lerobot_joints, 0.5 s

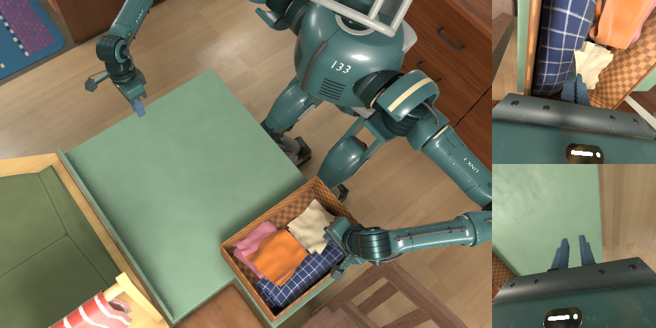R joints 100 51 -102 85 -71 79 32, 518 -256 80, 0 25 -97, -1 -97 -25, 20. L joints 94 93 -97 122 110 -76 33, 323 329 52, -1 -41 -91, 13 -90 40, 2. Torso joints 247. Base. Camera 734 437 1212, -28 -31 -91, -79 61 4
{"right_j1.pos": 100.3, "right_j2.pos": 50.9, "right_j3.pos": -101.7, "right_j4.pos": 85.3, "right_j5.pos": -70.7, "right_j6.pos": 79.0, "right_j7.pos": 32.2, "right_grip.pos": 18, "left_j1.pos": 93.5, "left_j2.pos": 93.3, "left_j3.pos": -97.4, "left_j4.pos": 121.8, "left_j5.pos": 109.7, "left_j6.pos": -76.1, "left_j7.pos": 32.7, "left_grip.pos": 2, "t1.pos": 246.8, "forward.pos": 0.0, "left.pos": 0.0, "turn_left.pos": 0.0}

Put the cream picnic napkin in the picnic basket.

{"right_j1.pos": 100.3, "right_j2.pos": 50.9, "right_j3.pos": -101.7, "right_j4.pos": 85.3, "right_j5.pos": -70.7, "right_j6.pos": 79.0, "right_j7.pos": 32.2, "right_grip.pos": 18, "left_j1.pos": 93.6, "left_j2.pos": 93.4, "left_j3.pos": -97.3, "left_j4.pos": 121.9, "left_j5.pos": 109.6, "left_j6.pos": -76.1, "left_j7.pos": 32.9, "left_grip.pos": 16, "t1.pos": 246.8, "forward.pos": 0.0, "left.pos": 0.0, "turn_left.pos": 0.0}
